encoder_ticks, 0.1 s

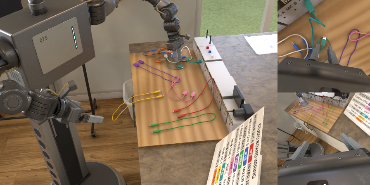R joints -50 130 43 130 -14 18 88, 431 -146 357, 5 75 -66, 100 -6 0, 110. L joints 82 105 -117 95 -42 2 -101, 250 699 75, 24 -1 -97, -2 -100 0, 27. Torso joints 915. Base. Camera 1078 -603 1028, -52 59 -62, 77 63 -6
1481,3526,2538,3523,1886,2253,3048,110,2983,3238,713,3125,1575,2073,894,27,915,0,0,2048

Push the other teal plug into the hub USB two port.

1481,3526,2538,3523,1886,2253,3048,110,2972,3198,643,3095,1659,2080,911,27,915,0,0,2048
